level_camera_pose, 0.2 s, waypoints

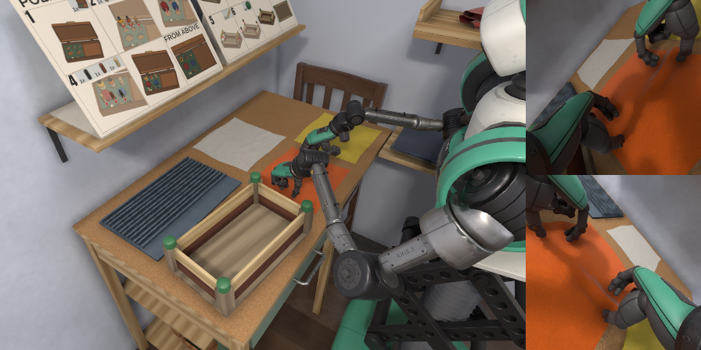R 178 770 979, 1 100 0, -97 0 26, 34, tips 14 22 125, 24 71 125, 6 69 125, -10 40 66, -22 39 59. L 80 769 831, -1 100 1, 58 1 -82, 33, tips 15 -21 125, 24 -69 125, 7 -69 125, -10 -41 66, -22 -39 60. Base. Camera 1585, 0 65 76, 100 0 0
R544692495501600500403500526034t500500500i500500500m500500500r500500500l500500500 L520692458499600501558501418033t500500500i500500500m500500500r500500500l500500500 B500500500

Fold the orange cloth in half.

R544693495500600500403500526000t505541484i497478493m499481492r500500495l501500497 L520693458499600501558501419003t501494500i500503500m499503500l501500500 B501501500
